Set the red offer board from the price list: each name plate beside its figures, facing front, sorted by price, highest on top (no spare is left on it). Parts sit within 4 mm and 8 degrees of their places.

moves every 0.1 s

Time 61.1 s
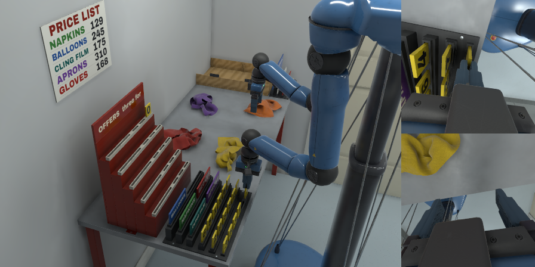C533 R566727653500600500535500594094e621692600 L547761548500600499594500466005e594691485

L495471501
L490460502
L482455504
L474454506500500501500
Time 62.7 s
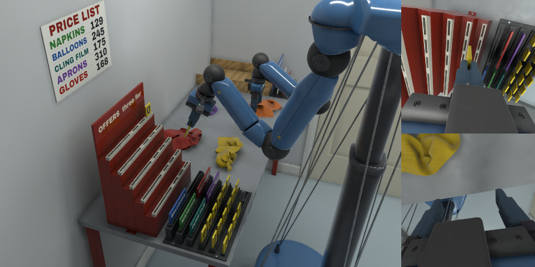C533 R566727653500600500535500594094e621692600 L490695559465593512587537468005e562687514

L454472509
L453474509
L453477510499500498500
L453480510498500495500
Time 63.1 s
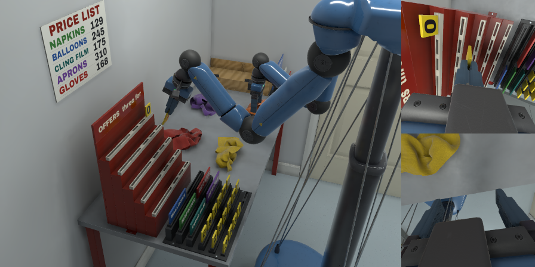C533 R566727653500600500535500594094e621692600 L466683564466593511588536468005e544677523

L454483510497500492500
L456488510497500489500
L465494509496500487500
L475498506495500487500
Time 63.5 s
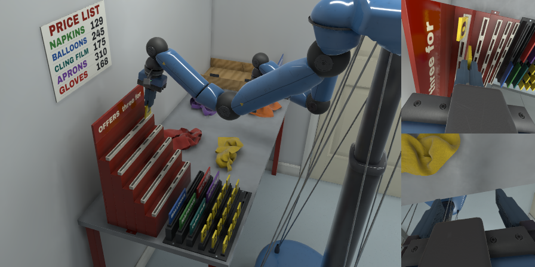C533 R566727653500600500535500594094e621692600 L449678568483598506592517466005e523658530

L482503505495500488500
L485507504496500489500
L489510503497500492500
L493511502498500495500
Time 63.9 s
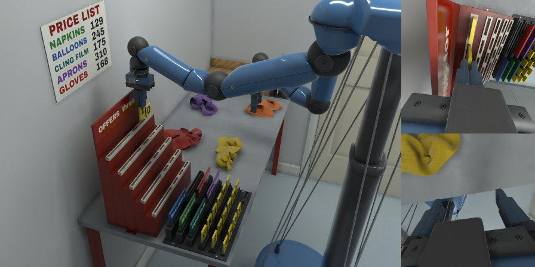C533 R566727653500600500535500594094e621692600 L443681569498600500594502465005e513642534

L497508501
hold
hold
hold
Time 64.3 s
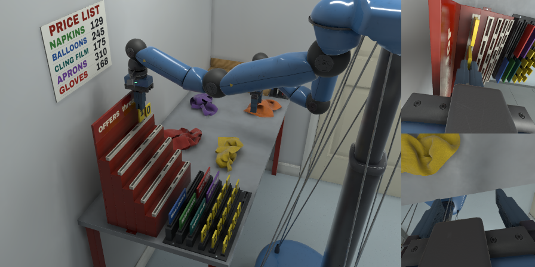C533 R566727653500600500535500594094e621692600 L442683570499600499594501465005e512639534

L501500500500500499500
hold
L501502500
L501504499
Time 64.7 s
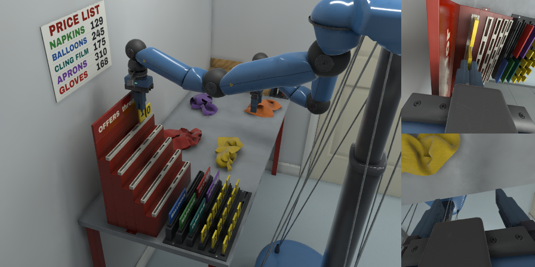C533 R566727653500600500535500594094e621692600 L442684570500600499594500465005e512639534

L501505499
L501505500
L501506500
L501505500
